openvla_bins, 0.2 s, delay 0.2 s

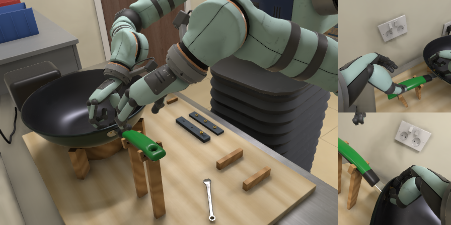R -133 39 658, 15 98 11, -76 18 -62, 0, tips 14 30 90, 15 47 92, 6 37 56. L -48 4 512, -20 55 81, 81 -37 45, 46, tips 12 -10 105, 18 -69 105, 3 -69 105. Base. Camera 1397, -7 -83 -56

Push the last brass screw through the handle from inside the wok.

128 128 128 128 128 128 23 128 126 128 127 131 128 128 128 129 128 128 128 128 128 128 146 128 128 128 128 128 128 128 128 128 128 128 128
